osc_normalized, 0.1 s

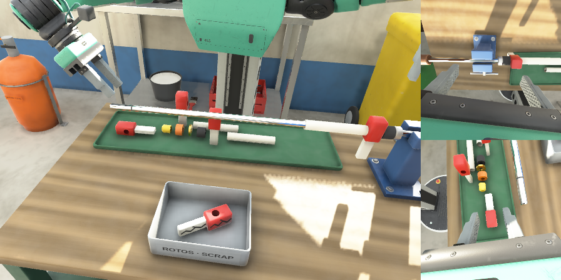R 534 -191 145, -11 59 -80, 98 21 2, 42. L 506 473 265, 0 0 -100, 0 -100 0, 110. Camera 1035 193 454, -76 -21 -62, -29 96 3

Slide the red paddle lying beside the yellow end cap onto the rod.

[-0.010, -0.016, -0.129, 0.017, 0.008, -0.002, 0.23, 0.000, 0.000, 0.000, 0.000, 0.000, 0.000, -1.00]
